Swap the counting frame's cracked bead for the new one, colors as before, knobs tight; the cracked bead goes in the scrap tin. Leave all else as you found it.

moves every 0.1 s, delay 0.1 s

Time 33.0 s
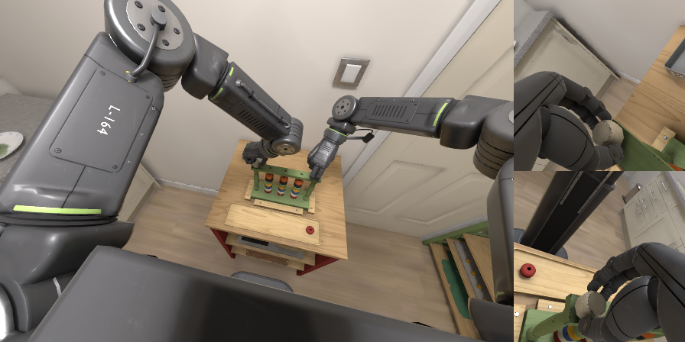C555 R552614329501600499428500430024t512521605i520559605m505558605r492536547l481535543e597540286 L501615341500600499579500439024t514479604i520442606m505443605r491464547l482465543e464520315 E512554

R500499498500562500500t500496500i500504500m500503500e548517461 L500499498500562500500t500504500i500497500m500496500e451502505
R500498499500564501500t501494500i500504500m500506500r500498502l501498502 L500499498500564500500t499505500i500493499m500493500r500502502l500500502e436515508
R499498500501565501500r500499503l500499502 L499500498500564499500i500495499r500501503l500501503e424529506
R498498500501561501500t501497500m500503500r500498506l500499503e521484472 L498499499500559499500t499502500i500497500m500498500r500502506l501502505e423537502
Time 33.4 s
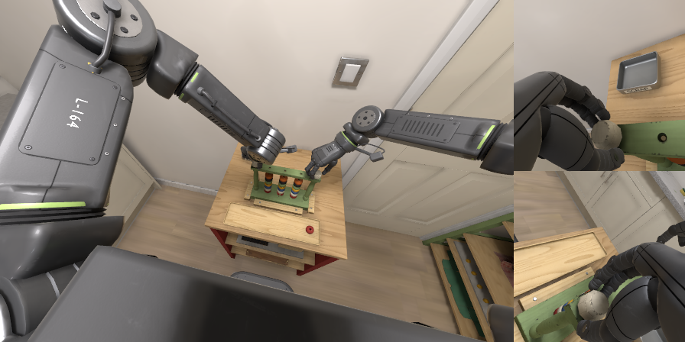C554 R552615330501600499400501497033t512517605i520563605m505563605r492535548l482534544e611541274 L501614341499600499516499401034t514484604i519437605m505437605r491465548l481465544e443523318 E512554

R497498499501554501500t500499500l500499502e511480481 L497499499501553499500e430539496
R497498499501548501500m500499500r500500503l501498503 L497499500501547499500i500501500r500500503l500500502e443535492
R499498499501541501500r500500502l501499503e483454504 L498500500501540499500r500500502l500500501
R500498498500534501500r500500502l501499502 L498500501501534499500r500500502l500500501e470516491
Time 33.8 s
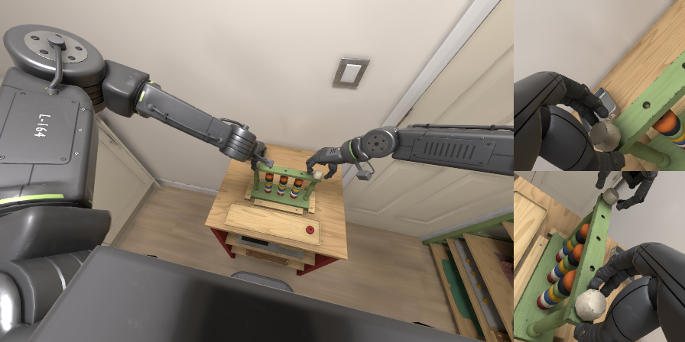C554 R552615330501600500419501559036t512515605i520563605m505564605r492534553l482533547e612529270 L502614341499600500453499412036t513485604i519436605m505436605r491466553l482467548e423534316 E512554

R499499497500529502500 L499500500500529499500e479513493
R498499498500527501500l500500501 L500499500500527499500l500500501e483510494
R500499499501529501500 L500500499499528500500
R501499500501532500500e509525499 L500500499500532500500l501500501
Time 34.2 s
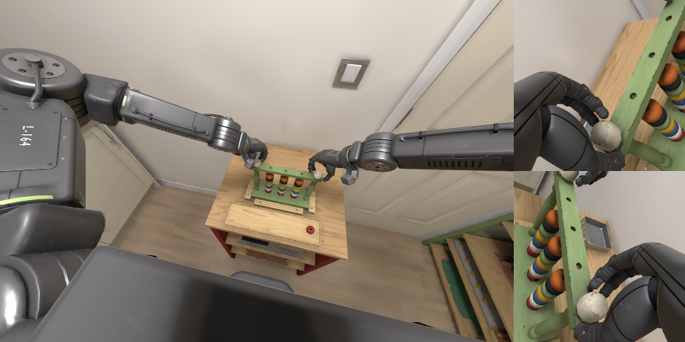C554 R552614329500600499445501584036t512515605i520563605m505563605r492534555l482532549e613530269 L502614341500600500424500435036t513485604i519437605m505436605r491466555l482467549e417537314 E512554

R501498500501536500500 L500500499500535500500e508482500
R500498500501538500500l500500501 L500499501501536500500e501500501
R499499500501542500500 L500499501501540500500e493529502
R499499500501546500500 L499499500500546500500
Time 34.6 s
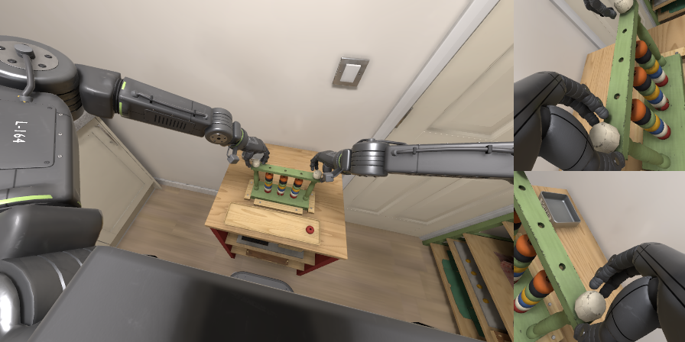C554 R552614329500600499486501599036t512515605i520563605m505563605r492534555l482532550e613537272 L501614341499600500404499472036t513485604i519437605m505436605r491466555l482467550e417536314 E512554

R499500500500551500500e473505530 L499499498499552499500
R498500499500556500500e457489538 L500499498499558499500
R499500498499561499500e443472541 L501499498499562498500
R500499498500563499500e432463538 L501499498499564499500e544517517
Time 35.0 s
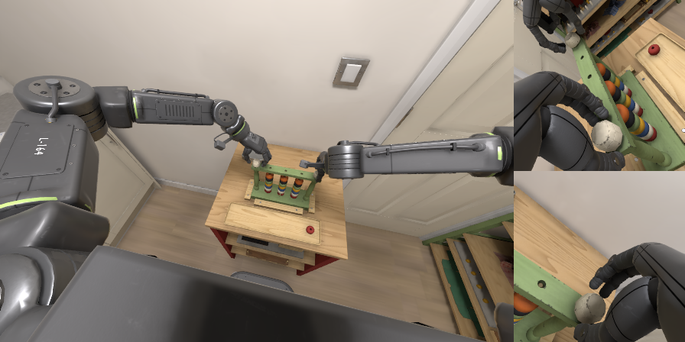C554 R552614330498600500548501588036t512515605i520563605m505563605r492534555l482532550e601534283 L501614341498600501406498535036t513485604i519437605m505436605r491466555l482467550e421550317 E512554

R501499499500563498500e428463531 L500499497499563499500e551506516
R501498498500559498500e432468522 L501499497500559500500e556488515
R500498499500554499500e440475515 L501499497500554500500e566462511
R500497499500539500500e458485509 L500498499501539501500e557458505
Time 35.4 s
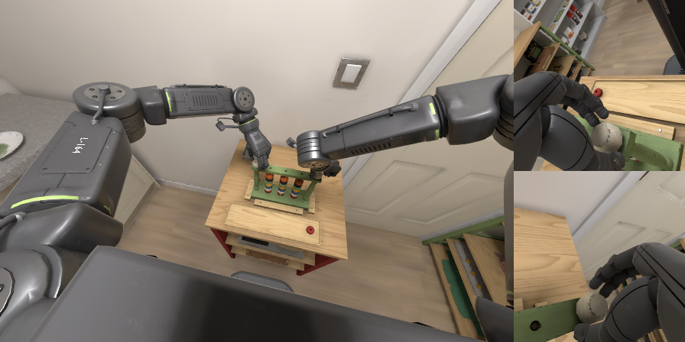C555 R552615329500600500595500533036t512515605i520563605m505563605r492534555l482532550e578522291 L502615340501600499455501589036t513485604i519437605m505436605r491466555l482467550e440547322 E512554

R500498499500521500500
hold
hold
hold
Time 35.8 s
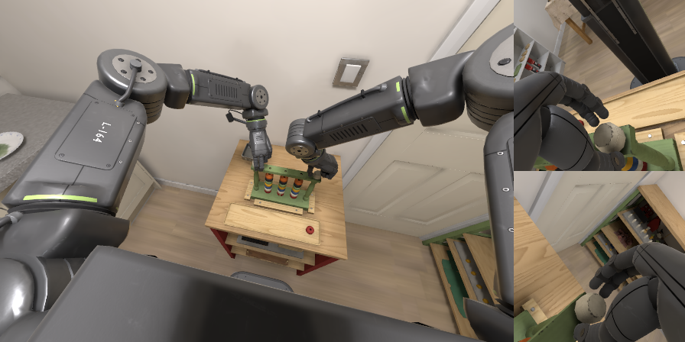C554 R552614329500600500600500507036t512515605i520563605m505563605r492534555l482532550e572521293 L501614341500600500479500598036t513485604i519437605m505436605r491466555l482467550e447540322 E512554

hold
hold
hold
R501499499
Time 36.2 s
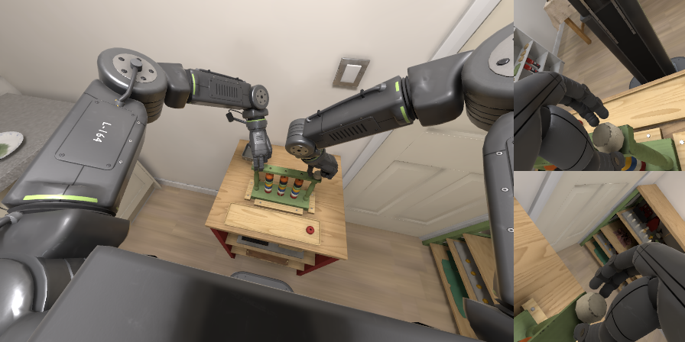C554 R552614329500600500600500507036t512515605i520563605m505563605r492534555l482532550e572521293 L501614341500600500479500598036t513485604i519437605m505436605r491466555l482467550e448540322 E512554

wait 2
Rt500502500i500498500m500498500 Lt500499500i500501500m500502500
Rt500505500i500495500m500495500 Lt500495500i500505500m500505500
R501500499t500505500m500495500 Lm500505500
Rt500505500i500495500m500495500 Li500505500m500505500
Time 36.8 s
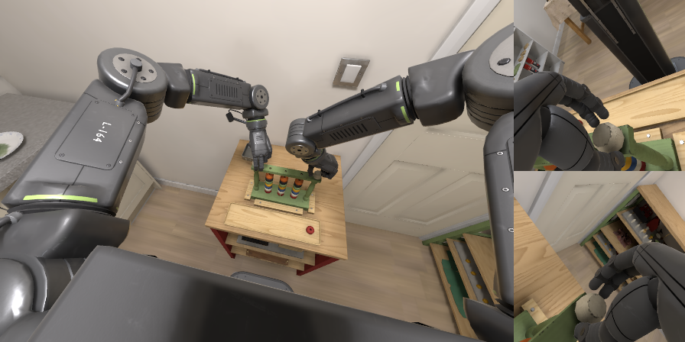C554 R552614329500600500600500507030t512517605i520560605m505560605r492534555l482532550e572521293 L501614341500600500479500598031t513483604i519439605m505439605r491466555l482467550e448540322 E512554

Rt500505500i500495500m500495500 Lt500499500i500505500m500505500
R500499499t500502500i499499500m500499500 Li501500500m500501500
Rt501506498i499498499m500498498r500500499l500501499 Lt500494499i500501500m500502499r500500499l500500499
Rt501512497i499496499m500496498r500500497l501500498 Lt500488498i500503499m500504498r500500497l500500498
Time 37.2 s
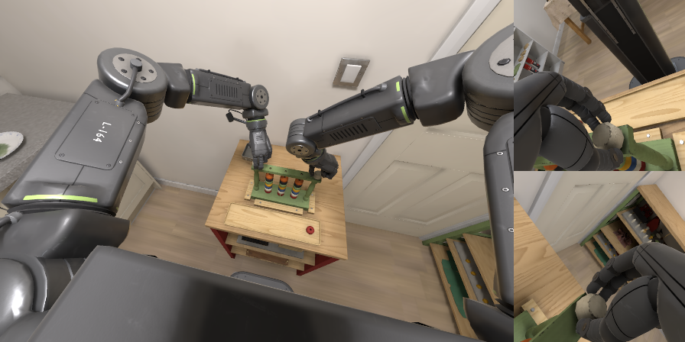C554 R552614329500600500600500507024t513520605i520556605m505557605r492534555l482533550e572521293 L501614341500600500479500598025t513481604i520443605m505443605r491466555l482467550e448540322 E512554

R500500499500499500500t501514496i499495498m500494497 L500499499500499500500t501485496i499505498m500505497
R501499499500482500500m500494498l501500498 L500499498500483500500t501487497m500505498l501500498
R501499499500461500500t501514497i499494499m500493498r500500498l501500498 L500500498500461500500t501486497i499507499m500508498r500500498l501500498e461512497
R501499498500444500500r500500498e529492486 L500499498500444500500t501487497i499507499r500500498e442519493
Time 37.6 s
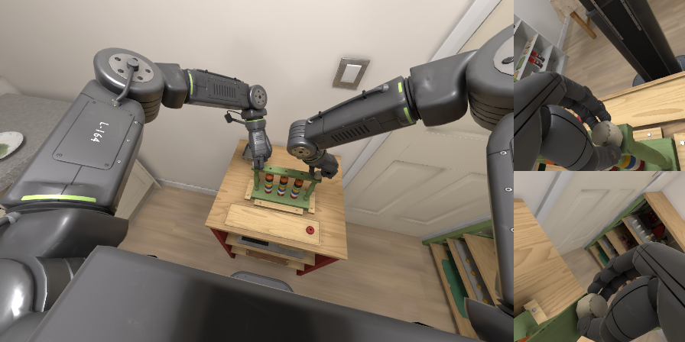C555 R552614330500600500597500526021t513521604i519555604m505556604r492534552l483533547e574519291 L501615341500600500461500592022t513478604i520444605m505444605r492466552l483467547e442540322 E512554

R500500498500437500500t500515496i500495499r500500498l500500498e547501482 L500499499500437499500r500500498l500500498
R500500498500435501500r500500498l500500498e565518477 L500499500501435499500r500500498l500500498e447502485
R500500498500435501500e576533470 L501499500501435499500
R501500498501438501500t498514496r500500498l500501498e575541464 L501499500500438499500t503487496m499509496r500499498l500499498e469481484
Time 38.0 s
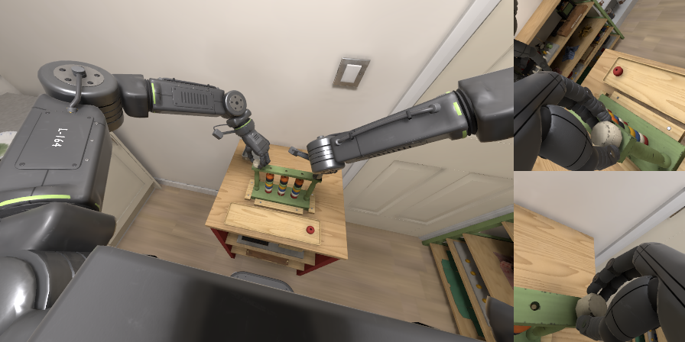C554 R552614330499600499551501586021t514522604i520555605m505556605r492534550l483533545e594523284 L502615341499600501408498538021t512478604i520444605m505443605r492466550l482467545e423541318 E512554

R501500499501441500500e566542460 L501499500501441499500
R501500499502449500500e549536464 L501499499500450498500e517446493
R502500499502462500500r500501499l500501499e533526473 L500498498500463498500m500507497r500499499l500499499e529445494
R502500499501473501500e520517481 L499498498499474499500e522466496
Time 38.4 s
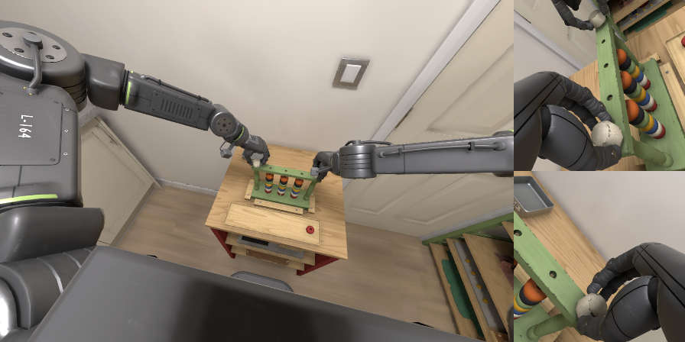C554 R552614330500600500490500600021t514522604i520555605m505556605r492534548l482534544e612535272 L502615342499600501403499476021t513478604i520444605m505444605r492465548l482466543e425525314 E512554

R502500500500479501500e514512486 L499499498499479500500
R501500500500480500500e511509489 L500499498500480500500
R501500500501480500500r499501499l500501499e508507491 L500499499501480499500i499507498m500509497r500499499
R501500500500481500500e505506494 L500499499501480499500
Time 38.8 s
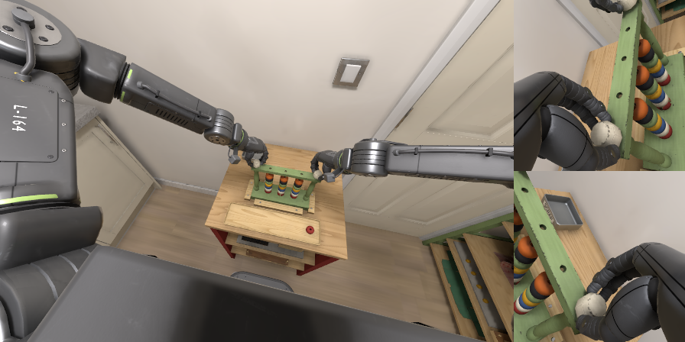C554 R552614329500600500465500594021t514522604i520555605m506556605r492535548l482535543e616538268 L502615341499600500412499453021t512477604i520444605m505443605r492464548l482465543e424526314 E512554

R501500499500476500500 L500499500500476500500
R501501499500468500500 L500499500500468500500
R502501500500462500500t497513497r500501500e497493503 L500499500501461500500e502520506
R501500501501458500500e502516501 L500498500501456500500
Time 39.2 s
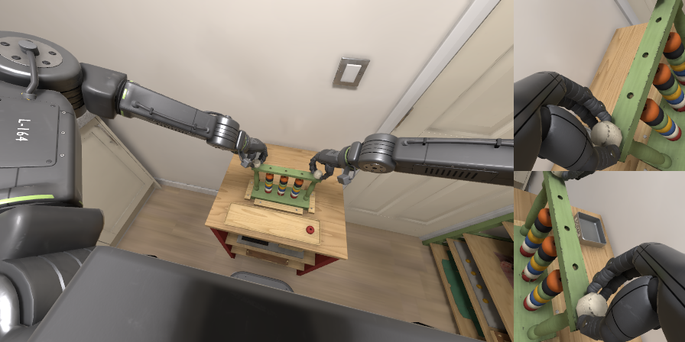C554 R552614329501600499435501576021t514523604i520555605m505557605r491536547l482535542e616536267 L502614341499600499433499426021t513477604i520444605m505444605r492464547l482465543e420534315 E512554

R501500501501454500500 L500498500501452500500
R501500500500449501500 L500499499500449500500
R501500500500443502500 L500499499500444500500e547495513
R500500500499439502500 L500500499500439500500e565476510
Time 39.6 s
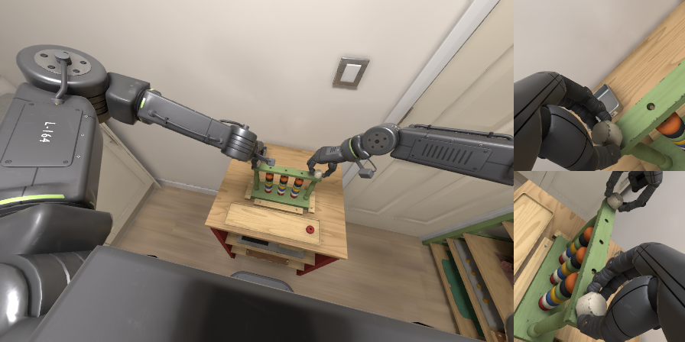C554 R552614330502600499403502526021t514523604i520556605m506557605r491536547l482535542e616547270 L502614341500600499488499401021t513477604i520444605m505444605r492464547l482465543e430537319 E512554

R500500500500436502500t496512496i499493498m500492497e471519534 L500499499500436501500e576465504
R500501499500435502500e463510539 L499499499500435502500e579464496
R499501499499438501500e458496540 L499499499500438502500e572470490
R497501499499441501500e447469542 L499498499501441501500e563479487
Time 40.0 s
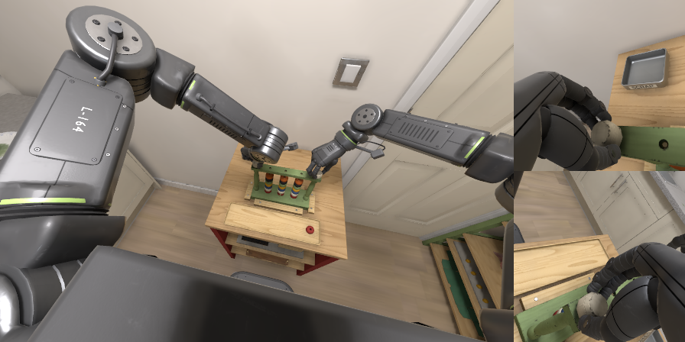C554 R552614330500600500413500451021t512523604i520555605m506557605r491536547l482535542e605551281 L501615341500600499560499420021t513478604i520444605m505444605r492464547l482465543e455525319 E512554

R498500500499456500500e449459534 L499498499501455501500e543490490
R499499501500475500500t500514496i499496499m499493498 L499498498500474500500
hold
hold
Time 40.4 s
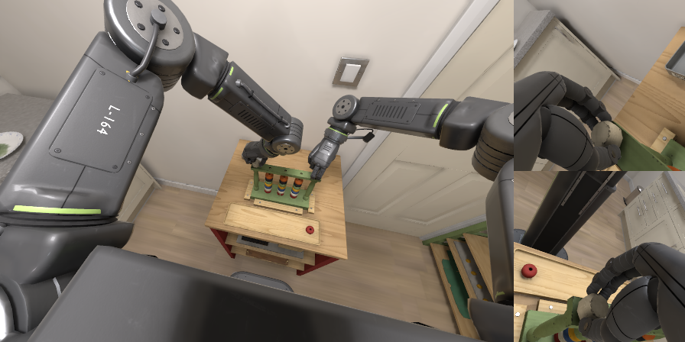C554 R552614329500600500438499422021t512522604i520555605m505557605r491536547l482535542e593540289 L501614341500600500586500449021t513478604i520444605m505444605r492464547l482465543e466522316 E512554

L500499498
Rt500512497 Lt502488497m500508497
R498499499500501499500t500506499i500498500m500496499 L500499499500501500500t501494499i500503499m500504499
R498499499500503500500t500499500i500501500m501500500 L500498499500503500500t500501500i500499500m499500500
R499499499500517500500m500501500 L500498500500517500500m500499500
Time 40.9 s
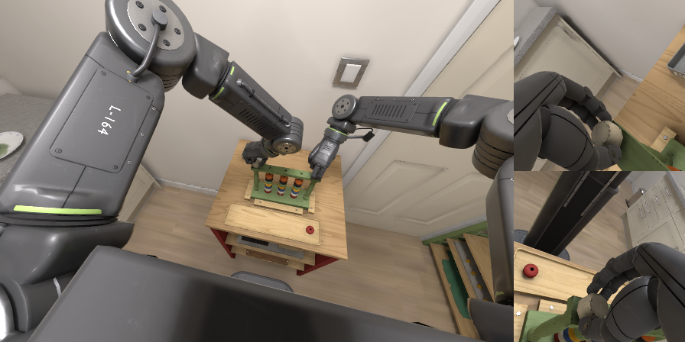C554 R552614329500600500437500422022t512521604i520555605m505557605r491536547l482535542e593540289 L501614341500600500586500449023t513478604i520443605m505443606r492464547l482465543e466522316 E512554

R499500499500537500500t500499500i500502500m500502500e529507481 L499498500500537500500t500502500i500499500m500499500
R499500499500554500500t500498500i500502500m499502500e543513469 L499499499500554500500t500502500i500498500m501498500e468493502
R500499498500562500500t500497500i500503500m500503500e547515462 L499499498500562500500t500503500i500496500m500497500e452501505
R500498499501564500500t500496500i500505500m500504500r500500502l500499501 L499500497500564500500t499505500i500495500m500495500r500500502l500502502e436515508
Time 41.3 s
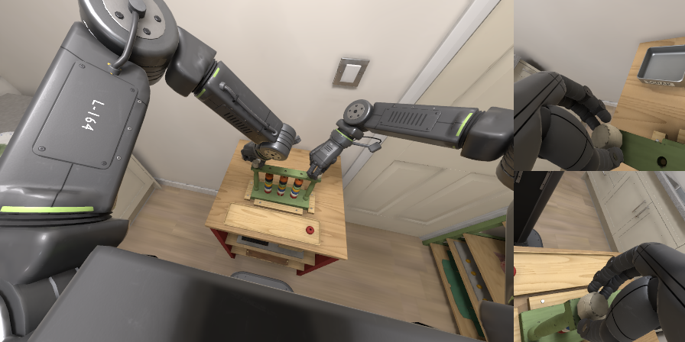C554 R552615329501600499406501466028t512519604i520558605m505560605r491536547l482535542e605543280 L501614341500600499546500411028t513481604i520441605m505441606r492464547l482465543e456519316 E512554

R499498500501565500500i500505500r500500503l500498504 L499500497500564500500t499504500i500496500r500501503l500502505e425528507
R498498500501561501500m500502500r500499503l500499503e522484472 L498500498500561499500r500503504e422537502
R498498499501556501500t501499500r500498505l501499505e512480480 L497499500501555499500r500502505l500500502e428539496
R497498499501550501500t501499500m500501500r500498505 L498499500501550499500r500500503l501500501e441537492
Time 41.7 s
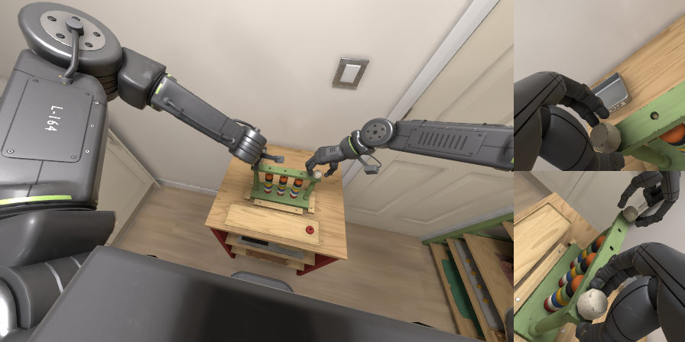C554 R553615330502600499408502540034t512516604i520563605m505563605r492535551l482534546e614538270 L502614341499600499474499404035t513485604i520437605m505437606r492466552l482467547e431529318 E512554

R498498499501541502500l500500502e478449506 L498499500501541499500r500500503l501500501
R499498497500532502500l500500501e477458508 L498499500501533499500e471516492
R499499497499526501500r500500501l500500501 L498500500500527499500r500500502l500500501
R499499498500524501500r500500501 L499500499500524499500l500500502e487506495
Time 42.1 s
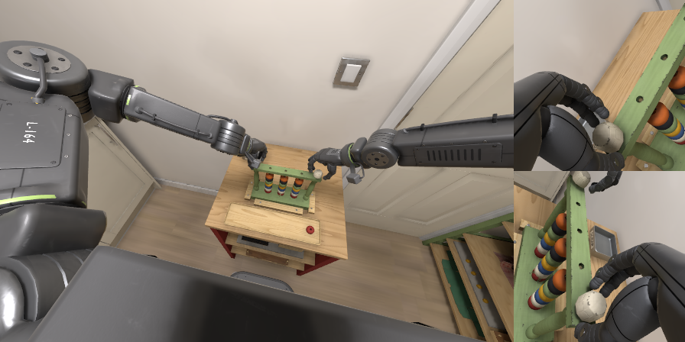C554 R552614329500600499434501575035t513515604i520563605m505564605r492534555l482533549e609524271 L502614341499600500434500425036t512485604i520437605m505437606r492466554l482467548e420536315 E512554

R500499499501524500500 L500500499500523500500e490503496
R502499500501527500500l500500501 L501500499500526500500
R501499500501533500500 L500500499500532500500e503489499
R500499500501537500500 L499499500500536500500e502494500
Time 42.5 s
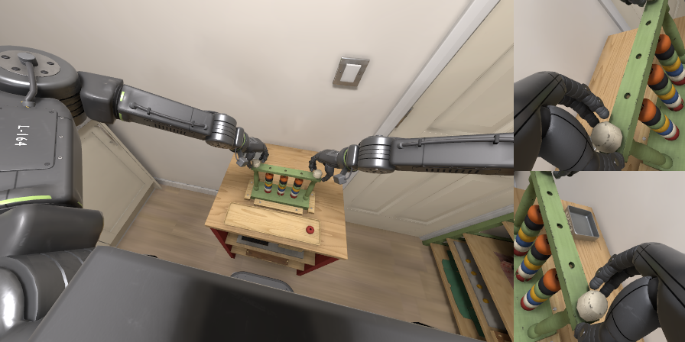C554 R552614329500600499462501592035t513515604i520563605m505564605r492534555l482533550e614533269 L501614341499600500413499450036t512485604i520437605m505437606r492466555l482467550e417534314 E512554

R499499500501541500500 L499499501501539500500e498516502
R499499500501544500500 L500499501500544500500
R499499500500547500500e479508526 L500499499500548499500
R499500499500552500500e467497533 L500499498499554499500
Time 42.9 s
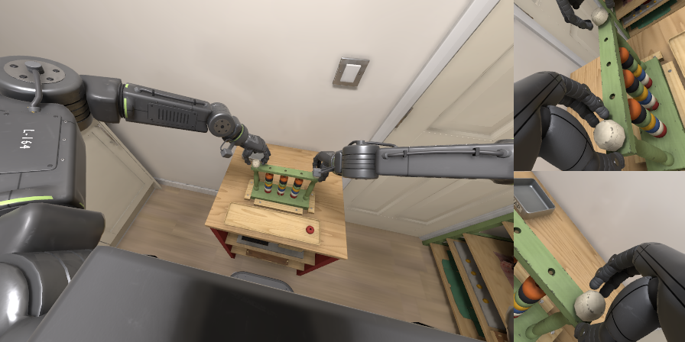C554 R552614330499600500513500599035t513515604i520563605m505564605r492534555l482533550e611538274 L501614342498600500400498499036t512485604i520437605m505437606r492466555l482467550e416543315 E512554

R499500499500558500500e452481539 L500499497499559499500
R499500498500562499500e438468540 L501499497499563499500
R500499499500564499500e430461535 L501499498499564499500e547514517
R500498498500561498500e430464527 L501499498499561499500e553499516
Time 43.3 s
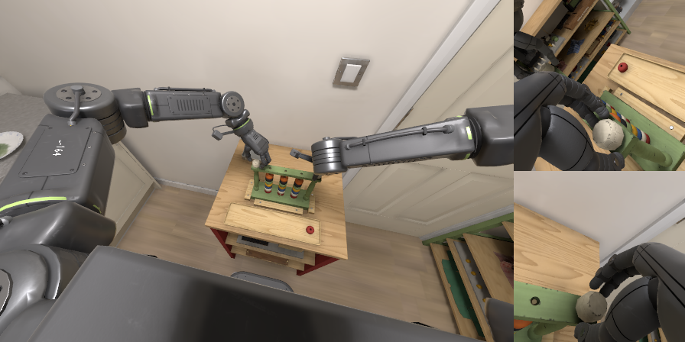C554 R552614329499600500576501565035t513515604i520563605m505564605r492534555l482533550e592529287 L501614341500600500425500566036t512485604i520437605m505437606r492466555l482467550e427551319 E512554

R501498498500558498500e435471519 L501499497500558500500e561476513
R500498498500549499500e446480512 L501499498500549500500e565456508
R500498499500532500500 L500498500501531501500e549461502
L499497501
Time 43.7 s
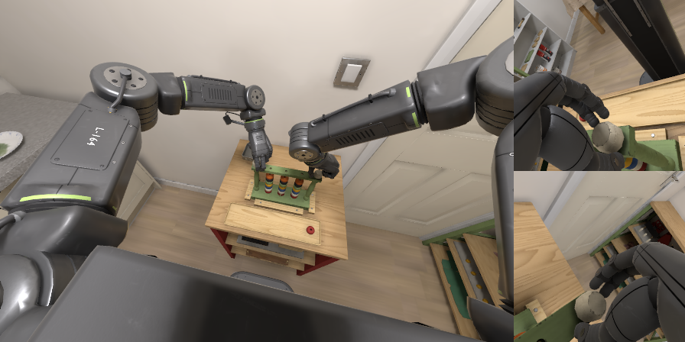C555 R552614329500600501599500511035t513515604i520563605m505564605r492534555l482533550e574521292 L502614341501600499476501597036t512485604i520437605m505437606r492466555l482467550e447541322 E512554

hold
hold
hold
hold
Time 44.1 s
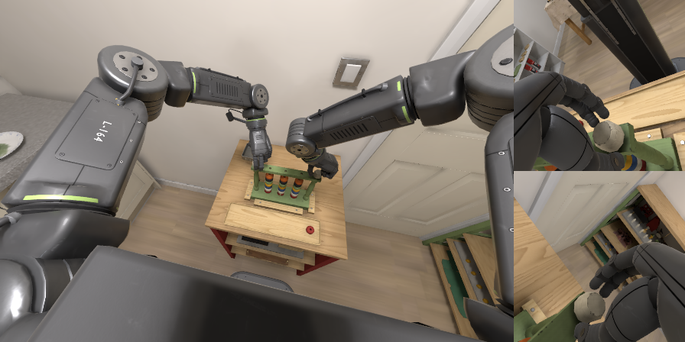C554 R552614329500600500600500507035t513515604i520563605m505564605r492534555l482533550e573521292 L501614341500600500479500598036t512485604i520437605m505437606r492466555l482467550e448539322 E512554

Rt500501500m500499500 Lt500499500i500501500m500502499
Rt500505500i500496500m500495500 Lt500495500i500505500m500506499
Lm500505500
Ri500496500m500495500 Li500505500m500504500
Rt500503500i500496500m500495500 Lt500497500i500505500m500504500
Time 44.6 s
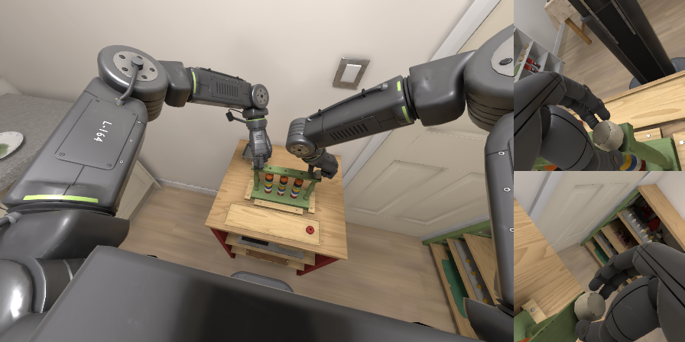C554 R552614329500600500600500507028t513519604i520560605m505559605r492534555l482533550e573521293 L501614341500600500479500598027t513481604i520441605m505442605r492466555l482467550e448539322 E512554

Rt500503500i500496500m500496500 Lt500497500
Rt500503500i500496500 Lt500497500i499500500m501500500
Ri499500500 Lt500499500i500499500
Rt501509498i499498499m500496498r500500498l501500498 Lt500496499i499504499m500503499
Rt501514496i499495498m500494497 Lt501491498i499508498m500507498r500500498l500500498
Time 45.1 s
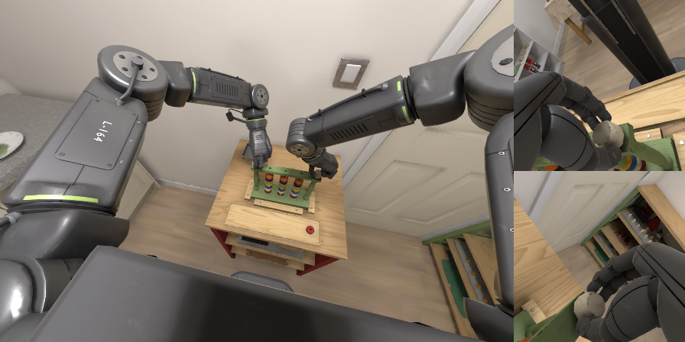C554 R552614330500600500600500507024t513520604i520557605m505556606r492534555l482533550e573521293 L501614341500600500479500598025t513479604i520442606m506442605r492466555l482467550e448539322 E512554

Rr500500497 Lt501487497i499510498m499509497
R501499499500484500500t501514497i499493499m500492498l500500498e501494497 L500500499500485500500r500500497l501500498e485506500
R501499499500463500500r500500498 L500500499501463500500t501487497l501499498e462512498
R501499499500445500500r500500498l500500498e528492487 L500500499501445500500r500500498e442518493
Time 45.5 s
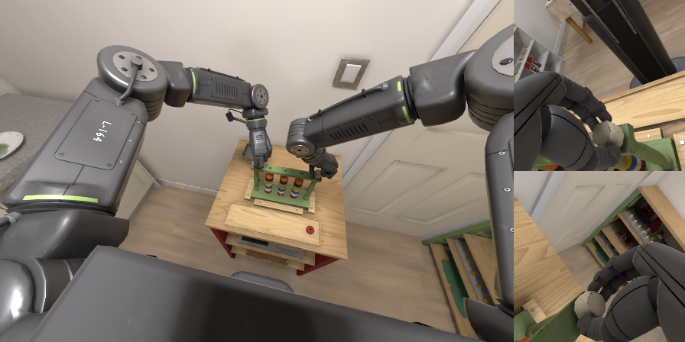C554 R552614330500600500598500517021t513521604i520556605m505555605r492534552l482533547e573519291 L501614341500600500469500595021t512478604i520445605m505445605r492466553l482467548e443540322 E512554

R499500498500438500500t501515496m499494498r500500498l501501498e545501483 L500500499500437499500t502486496r500500498l500500498
R499500498500435500500e563517478 L500500500500435499500r500500498l500500498e444506485
R499500499500435501500t500514496r500500498l500500498e574531471 L500499500500435499500
R500500499500437501500e575541464 L500499500500437499500r500500498l500500498e468480485
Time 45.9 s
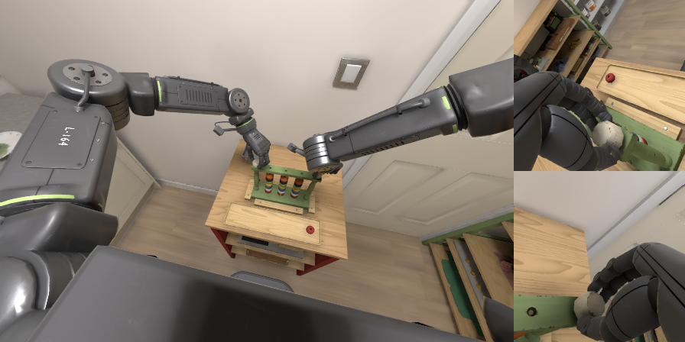C554 R552614330500600499560501580021t513522604i519557605m505555606r492534550l483534545e593522284 L502614341498600500413498549021t512478604i520445606m505445605r492466550l482467545e424541318 E512554

R500500499501441501500e567543460 L501500499501440498500
R501500499502449500500m501493497r500501498l500501499e551538463 L502500498501448498500e516443492
R501500500502462500500e533527473 L500499498500462498500r499499498l500499499e530446495
R501500500501473501500e520517482 L499498498499473499500e523465496
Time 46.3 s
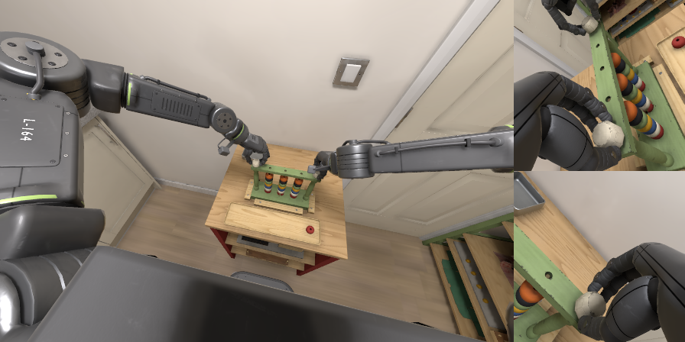C554 R552614330500600500495500600021t513523604i519557605m505556605r492534548l482534544e612535272 L502614342499600501402499481021t512479604i520446605m505446604r492466549l482467544e425524314 E512554

R500500500500479501500e512512488 L499499498499479499500
R500500499500481500500e509509490 L500499498500481499500e490511501
R499500499500481500500e506507493 L500499499500481499500
R500500499500482500500e506506494 L500499499501481500500e479531502
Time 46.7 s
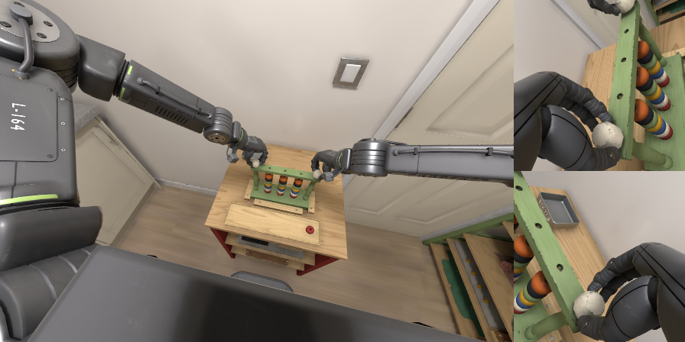C554 R552614330500600500468500595021t513522604i520557605m505555605r492534548l482535543e616538268 L501614341500600500410499456021t511479604i520445605m504445605r491465547l482466543e424525314 E512554

R500500498500477500500 L500499499501476500500e479536502
R500501498499469500500e498491501 L500499499501469500500t505486497r500499499l500499499
R500500499500463500500e497492502 L500499500500462500500
R501500500500459500500e502515501 L501499500500457500500
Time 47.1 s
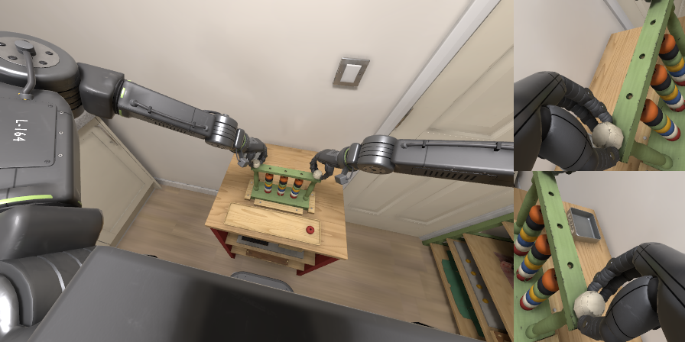C554 R552614329501600499440501580021t513523604i520557605m505555605r492534548l482535543e617536267 L501614341499600500428499431021t512479604i520445606m504445605r491465547l482465543e419535315 E512554

R501501500500455501500 L501500500501453500500
R501500499500450501500 L501499499501449500500e532509514
R500500498500444502500t499513497r500501499l500500499 L501500499500444500500e547495514
R500500498500439502500 L501500499500440500500e565476511
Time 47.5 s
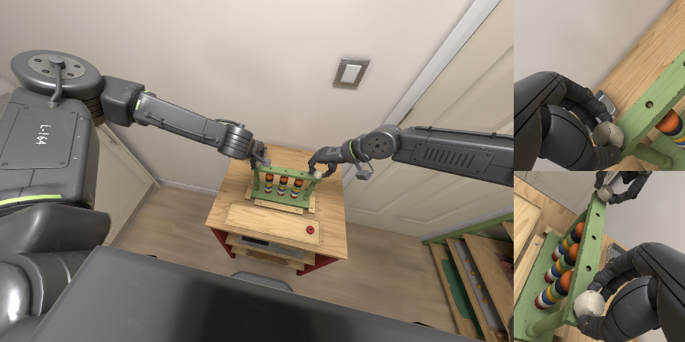C554 R553614330502600500407502537021t513523604i520557605m505556605r492535548l482535543e617547269 L502614341500600499477499403021t513478604i520445606m504445605r491464547l482465542e429538319 E512554

R500500498499436502500 L501500499500436501500e577464505
R500500498499435501500e464511539 L500499499501435502500e580464498
R499500497499437501500e458496540 L500499499501437502500e575468491
R498501497499440500500e448470542 L500499499500441502500e566475487
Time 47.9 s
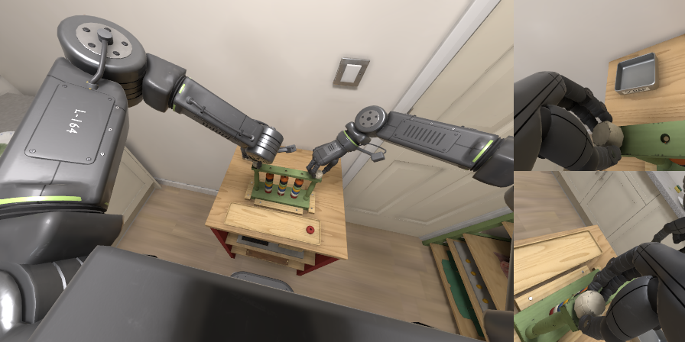C554 R552614330500600500408500461021t512523604i520557605m505556605r492535547l482535542e606551281 L501614341501600499551499414021t512478604i520445606m504445605r491464547l482465542e454525319 E512554

R499500498499454500500e449458535 L500499499500454501500m500505498e550484487
R500499499500473499500 L500499499500472501500
R501499499
Rt502512497i500495499m500495499r499501500
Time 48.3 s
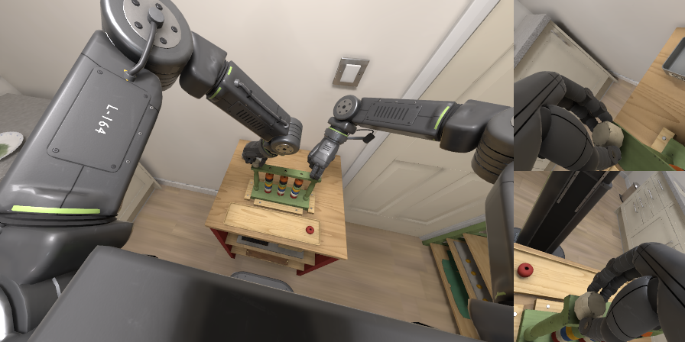C554 R552614330499600500437500422021t511522605i520556605m505555605r492535547l482535542e593540289 L501614341500600500586500449021t513479604i520445606m504445605r491464547l482465542e467521316 E512554

Rt502509498i500496499m500496499
Rt502511497i500495498m500495498 L500499499500500500500
R501500498500501499500t501505499i500497499m500497499 L500499499500501500500t501493499i499504499m500503500
R501499498500503499500t499500500i499500500m500499500r501499500 L500499499500503500500t499500500i500501500m500501500
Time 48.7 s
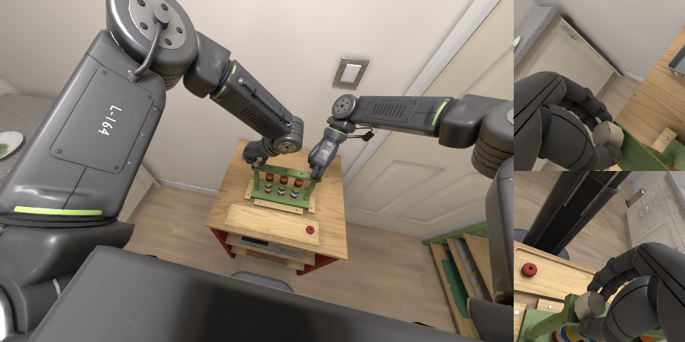C554 R552614330500600500438500421022t511522604i520557605m505556605r491536547l482535542e593540289 L501614341500600500586500450021t513479604i520445606m504445605r491464547l482465542e467521316 E512554

R501499498500515499500t500499500i499501500m500501500 L500499499500515500500t500501500i500499500m500499500
R500500498500535500500t500498500i499501500m500501500e527507483 L500499499500535500500t500501500i500498500m500498500
R500500498500553500500t501498500i500502500m500502500e542513471 L500499498500552500500t500502500i500498500m500497500e468495503
R501499498500562500500t500497500i500503500m500502500e547515463 L500499497500561500500t500502500i500497500m500497500e453501506
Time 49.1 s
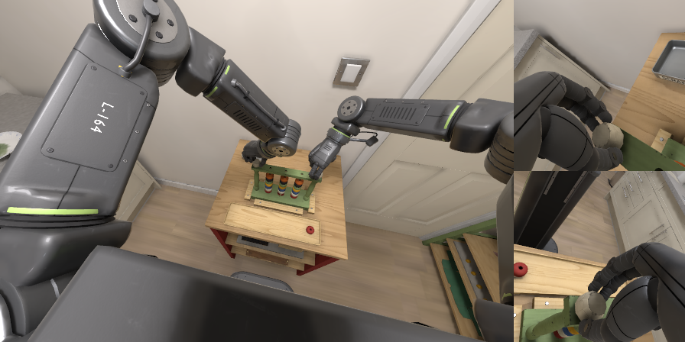C554 R552614329501600500415501447026t511520605i519559605m505558606r492535547l482535542e601541284 L501614341500600499564500423026t513481605i520443606m504443605r491464547l482465542e462518315 E512554

R500498499500565500500t501495500i500506500m500507499r499500503l501499502 L500499497500564500500t500505500i500493500m500494500r500500502l500501503e439512508
R499498500500565501500i500504500m500506499r500499503l500499504e533494464 L499500498500565499500t500503500r500501503e427524506
R498498499500562501500r500499506l500499503e523486470 L498500498500562499500m501496500r500502506l501502505e422535503
R498498499501557501500t501499500m500501500r500499504l500499505e513479478 L497500499501556499500r500500504l500501502e427539498
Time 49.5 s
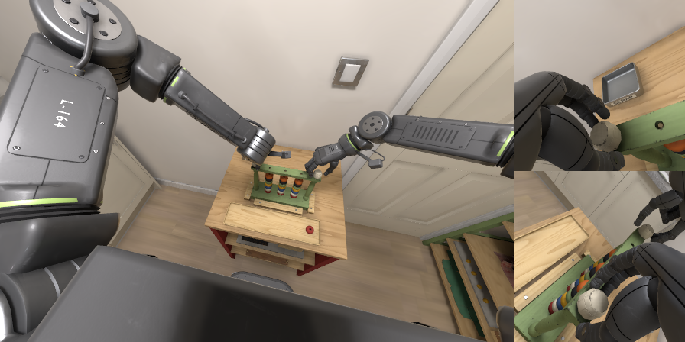C554 R553614330502600499402502522036t512515605i520563605m505565605r492534550l482534546e613540272 L502614341499600499491499400035t513485605i520436606m505437605r492465550l482466545e438525318 E512554

R497498499501551501500m500499500 L498499500501550499500r500500502l501502503e438537493
R497498499501541501500r500500502 L498499500501541499500r500500502l501501502e452529491
R498498498500532502500e476455509 L498499501501533499500e468521492
R499498497500526501500r500500502l501500501 L498500501500527499500l500500501
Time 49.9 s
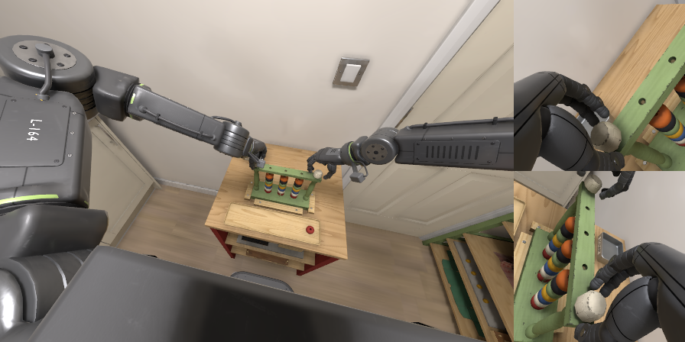C554 R552614330501600500428501569036t512515605i520563605m505564605r492534554l482533549e609524271 L502614341499600500441500419036t513485605i520436606m505436605r492466553l482468548e421535315 E512554

R499499497500524501500 L499500500500524499500r500500502l500500501e487506495
R500499499501525500500l500500501 L501499499500523500500e490503496
R502499500501527500500 L501500498500526500500
R501499500501532500500 L500500498499531500500
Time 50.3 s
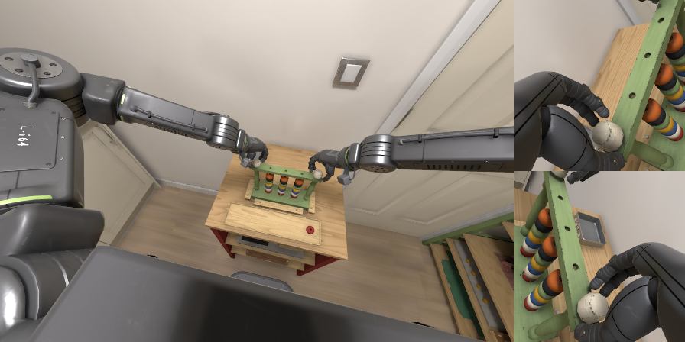C554 R552614329500600499452501587036t512515605i520563605m505564605r492534555l482533550e613530269 L501614341499600500420499441036t513485605i520436606m505436605r492466555l482468549e417536314 E512554

R500498500501536500500 L499500500500535500500e505488500
R499499500501539500500 L499499502501538500500e497511501
R499499500501543500500 L500499501501542500500
R499500500501546500500e480507525 L499499499500546499500
